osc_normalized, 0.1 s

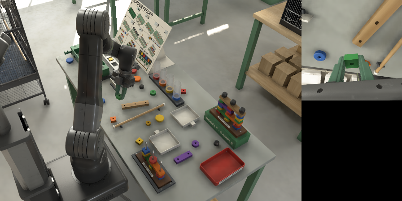R 343 300 77, -32 -12 -94, 37 -93 0, 26. Base. Camera -89 -707 1143, 37 60 -71, 86 -51 1

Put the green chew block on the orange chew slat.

[-0.008, -0.137, 0.041, 0.002, 0.000, -0.028, 0.99, 0.000, 0.000, 0.000]
